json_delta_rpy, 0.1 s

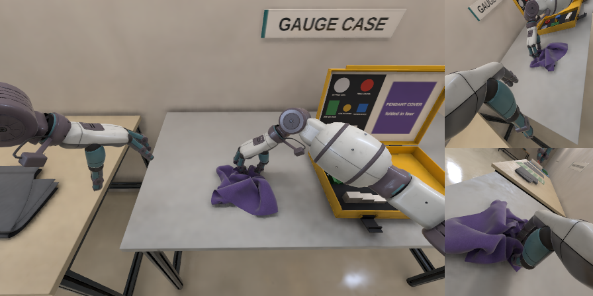R 670 -104 22, 0 2 -100, 3 100 2, 29, tips 21 29 154, 30 79 155, 6 78 155. L 535 264 196, -1 0 -100, -74 67 1, 119, tips 21 14 152, 30 -130 153, 6 -130 155. Base. Head 0 45. Camera 209 0 593, 71 0 -70, 0 -100 0

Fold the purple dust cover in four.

{"right": {"position": {"x": 0.0, "y": 0.8, "z": 0.1}, "grip": 0.14, "thumb": {"thumb_x": 0.7, "thumb_y": 2.2, "thumb_z": 0.2}, "index": {"index_x": 0.0, "index_y": -2.5, "index_z": 0.0}, "middle": {"middle_x": 0.0, "middle_y": -1.5, "middle_z": 0.0}}}
